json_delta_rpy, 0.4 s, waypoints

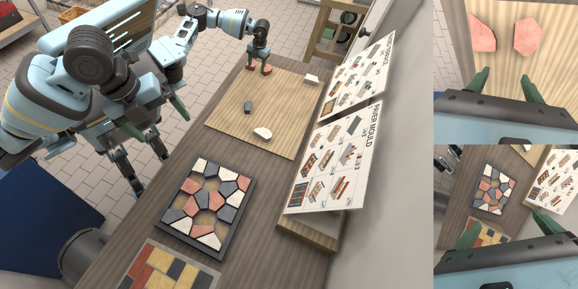R 471 12 495, 19 31 -93, 39 85 36, 110. L 108 724 84, 0 0 -100, 97 23 0, 68. Base. Camera 819 -101 927, -44 34 -83, 62 78 -1

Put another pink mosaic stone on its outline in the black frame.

{"right": {"position": {"x": 0.0, "y": 0.0, "z": 0.1}}, "left": {"position": {"x": -67.3, "y": 29.3, "z": -8.1}, "rotation": {"roll": 0.1, "pitch": 0.0, "yaw": 6.9}}, "base": {"forward": 0.0, "left": -0.1, "turn_left": 0.0}}
